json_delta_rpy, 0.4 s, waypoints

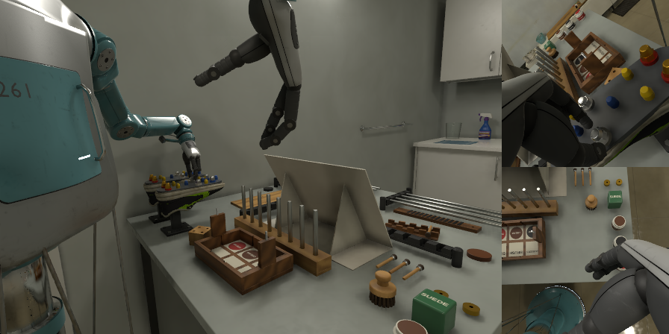R 413 -6 423, -72 23 -65, 69 19 -70, 96, tips 15 -12 123, 21 106 124, 4 106 125. L 111 647 188, 0 0 -100, -70 71 0, 12, tips 15 -27 124, 16 -65 125, 7 -43 70. Base. Camera 482 -394 416, -13 97 -18, 99 13 -4

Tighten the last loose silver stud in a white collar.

{"right": {"position": {"x": -0.5, "y": -0.3, "z": 0.2}, "thumb": {"thumb_x": 0.0, "thumb_y": 0.1, "thumb_z": 0.0}, "index": {"index_x": 0.0, "index_y": -0.1, "index_z": 0.0}}, "left": {"position": {"x": -3.3, "y": 1.0, "z": 4.1}, "rotation": {"roll": 0.2, "pitch": 0.1, "yaw": 49.9}, "thumb": {"thumb_x": -0.5, "thumb_y": 0.0, "thumb_z": 0.0}, "index": {"index_x": -1.0, "index_y": 0.0, "index_z": 1.0}, "middle": {"middle_x": -1.0, "middle_y": -1.0, "middle_z": 4.0}}, "base": {"forward": -0.1, "left": -0.1, "turn_left": 0.0}}
